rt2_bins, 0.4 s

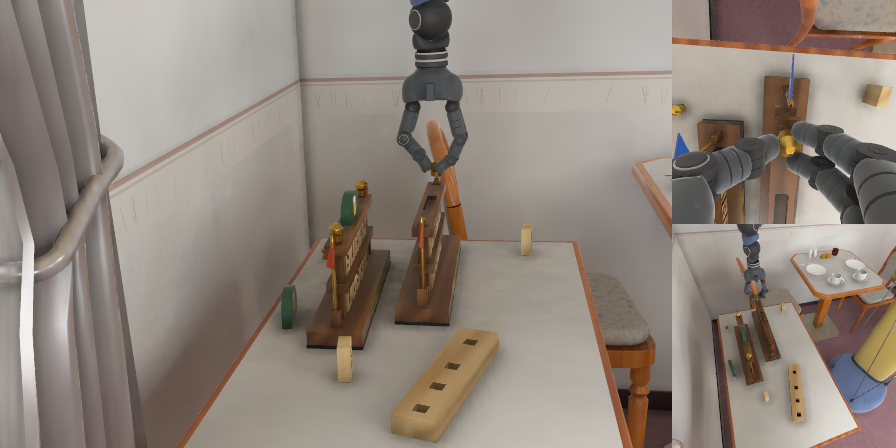R 628 -622 192, -1 2 -100, -95 30 1, 7, tips 0 -15 174, 15 16 177, -15 13 176. Base. Camera 979 854 541, -10 -95 -29, -99 12 -5

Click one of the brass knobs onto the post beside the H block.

0 127 127 121 128 128 128 255 128 128 128 128 128 128 128 128 128 128 128 128
